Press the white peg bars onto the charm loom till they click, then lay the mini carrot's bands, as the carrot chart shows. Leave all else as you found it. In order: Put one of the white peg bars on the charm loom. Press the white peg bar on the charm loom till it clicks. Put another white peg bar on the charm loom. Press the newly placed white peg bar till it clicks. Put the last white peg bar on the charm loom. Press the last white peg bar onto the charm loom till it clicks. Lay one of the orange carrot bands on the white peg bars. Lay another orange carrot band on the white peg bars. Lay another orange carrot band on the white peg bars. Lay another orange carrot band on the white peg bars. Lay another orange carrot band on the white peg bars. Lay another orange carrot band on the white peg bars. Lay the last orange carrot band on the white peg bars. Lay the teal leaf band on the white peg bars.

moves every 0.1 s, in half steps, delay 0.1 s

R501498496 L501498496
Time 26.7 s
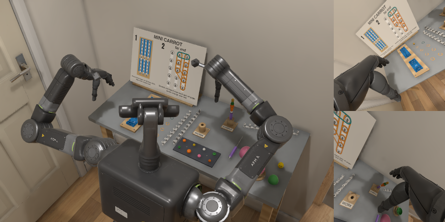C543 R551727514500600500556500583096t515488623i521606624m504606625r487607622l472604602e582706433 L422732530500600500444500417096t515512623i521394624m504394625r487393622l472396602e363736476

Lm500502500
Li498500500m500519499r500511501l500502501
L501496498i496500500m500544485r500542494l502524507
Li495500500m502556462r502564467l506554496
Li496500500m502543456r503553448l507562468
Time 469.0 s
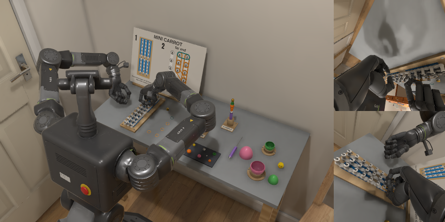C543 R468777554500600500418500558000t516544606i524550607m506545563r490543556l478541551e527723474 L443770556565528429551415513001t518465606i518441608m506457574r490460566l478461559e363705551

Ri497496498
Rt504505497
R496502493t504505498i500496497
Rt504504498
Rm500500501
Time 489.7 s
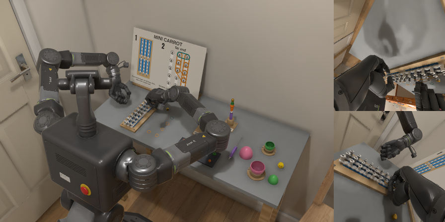C543 R472778551475595520426468560000t515544606i519553609m506545563r490543556l478541551e539737460 L443770556565528429551415513001t518465606i518441608m506457574r490460566l478461559e363705551

R504498495503536503500e514446487
R504500495503538503500e511440491
R502500492505536504500e509470490
R502500492503536505500e508516488
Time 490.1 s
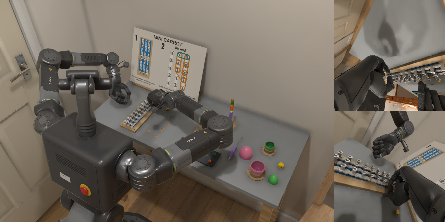C543 R473778551479594528443465574000t515544606i519553609m506545563r490543556l478541551e542728458 L443770556565528429551415513001t518465606i518441608m506457574r490460566l478461559e363705551

R504500495500538506500e505546489
R504498499496540507500
R502500499493542509500
R502498499492542508500
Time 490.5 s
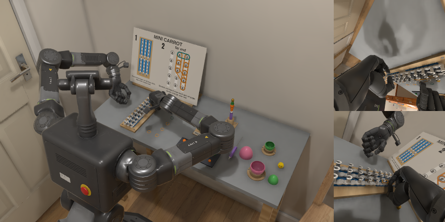C543 R474778551483593532465464587000t515544606i519553609m506545563r490543556l478541551e543734456 L443770556565528429551415513001t518465606i518441608m506457574r490460566l478461559e363705551

R502500499490540507500
R502500499490540507500
R502500499490540507500
R502500499490540512500e483514518
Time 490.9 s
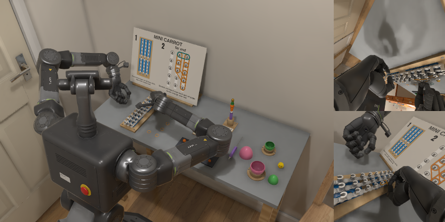C543 R474778551486595529492469595000t515544606i519553609m506545563r490543556l478541551e540740458 L443770556565528429551415513001t518465606i518441608m506457574r490460566l478461559e363705551

R504500501491536516500
R502502501494534523500
R504504499493532525500
R502502501495532526500
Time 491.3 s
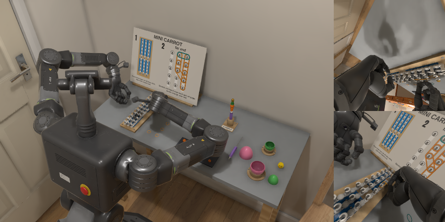C543 R474779552481594528519476595000t515544606i519553609m506545563r490543556l478541551e537744461 L443770556565528429551415513001t518465606i518441608m506457574r490460566l478461559e364705551

R502500501495530526500
R502500501495530526500
R504502499493530525500e493514504
R502500499494528523500
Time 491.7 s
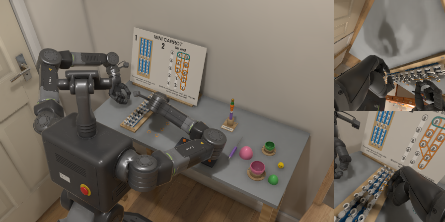C543 R474779553470591529542485590000t515544606i519553609m506545563r490543556l478541551e535749461 L443770556565528429551415513001t518465606i518441608m506457574r490460566l478461559e364705551

R501500498497522520500
R501500498499514512500
hold
hold
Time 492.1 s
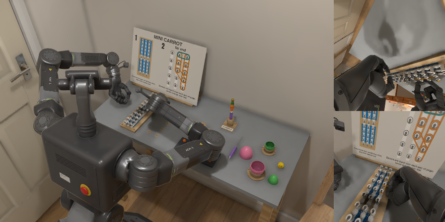C543 R474779553464588531555493583000t515544606i519553609m506545563r490543556l478541551e534751462 L443770556565528429551415513001t518465606i518441608m506457574r490460566l478461559e364705551

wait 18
R499498496501500502500
R499500496
R500502494503500505500
R500502494
